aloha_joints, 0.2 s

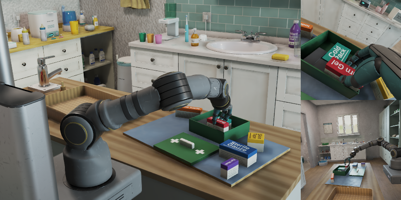R joints 68 64 70 90 -63 30 33, 592 -121 92, 9 35 -93, 97 -23 0, 23, tips 13 20 104, 17 56 105, 3 56 105. Torso joints 577. Base. Camera -587 -741 657, 74 58 -34, 61 -79 -3
[1.193, 1.123, 1.214, 1.574, -1.098, 0.520, 0.574, 0.29, 0.013, 0.020, 0.104, 0.017, 0.056, 0.105, 0.003, 0.056, 0.105, 0.577, 0.000, 0.000, 0.000]

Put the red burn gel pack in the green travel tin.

[1.185, 1.133, 1.187, 1.580, -1.111, 0.492, 0.582, 0.10, 0.012, 0.025, 0.103, 0.017, 0.053, 0.105, 0.003, 0.055, 0.104, 0.577, 0.000, 0.000, 0.000]
